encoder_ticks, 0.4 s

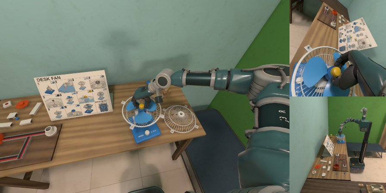R joints 90 49 -107 103 101 -38 -25, 512 -73 206, 0 0 -100, 33 94 0, 32, tips 15 23 124, 23 70 126, 6 70 125, -10 40 62, -22 39 56. Torso joints 805. Base. Camera 130 -19 724, 65 -12 -75, -19 -98 0
3068,2611,826,3223,3199,1616,1760,32,15,23,124,23,70,126,6,70,125,-10,40,62,-22,39,56,805,0,0,2048

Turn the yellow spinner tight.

2959,2512,990,3020,3407,1278,1175,32,15,23,124,23,70,126,6,71,126,-10,40,65,-21,39,58,807,0,0,2048
